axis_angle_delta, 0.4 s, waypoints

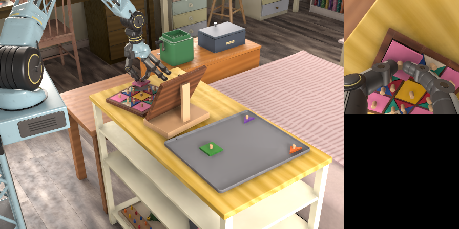R 612 437 66, 5 -1 -100, 76 -65 5, 6, tips 0 -18 176, 30 126 156, 0 11 179, -30 126 156. Base. Camera -34 -1352 983, 35 79 -51, 90 -43 -4

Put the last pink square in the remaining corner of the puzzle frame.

position: -0.2 0.0 -1.5; rotation: -0.44 -0.90 0.00 2.9; gripper: 0.0; thumb: 0.0 0.6 -0.2; index: 0.0 0.2 -0.2; middle: 0.0 -1.2 -0.5; ring: 0.0 0.2 -0.3
base: 0.0 0.0 0.0
